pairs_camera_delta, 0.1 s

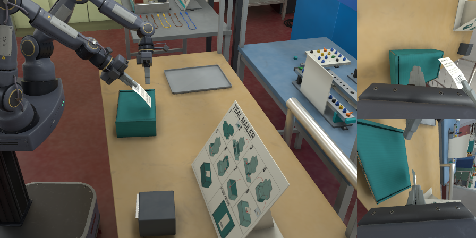R -177 -135 1561, 71 56 43, 70 -61 -37, 0. L -134 -162 1725, 4 100 -1, 5 -1 -100, 0. Base. Camera 977, 0 -83 -56

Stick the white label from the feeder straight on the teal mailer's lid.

R: position x=-7 y=-33 z=+45 rotation rx=+0.0 ry=-0.4 rz=-0.2 grip=+1 | L: position x=+0 y=+0 z=+0 | base forward=+0 left=+0 turn_left=+0.0
